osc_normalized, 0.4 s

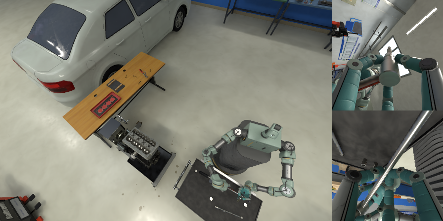R 544 -187 992, -10 52 -85, -97 12 19, 5, tips 0 -16 146, 7 5 142, -3 6 145. L 589 -83 1070, 60 -51 62, 21 84 50, 23, tips 0 25 145, 16 -8 146, -15 -8 145. Base. Camera 725 -582 2515, -43 -25 -87, -37 92 -9

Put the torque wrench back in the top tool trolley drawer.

[0.000, 0.000, 0.000, 0.000, 0.000, 0.000, 0.51, 0.000, 0.000, 0.000, 0.000, 0.000, 0.000, 0.000, 0.000, 0.000, 0.000, 0.000, 0.000, 0.000, 0.000, 0.000, 0.32, 0.000, 0.023, 0.008, 0.048, -0.034, 0.005, -0.046, -0.031, 0.006, 0.000, 0.000, 0.000]
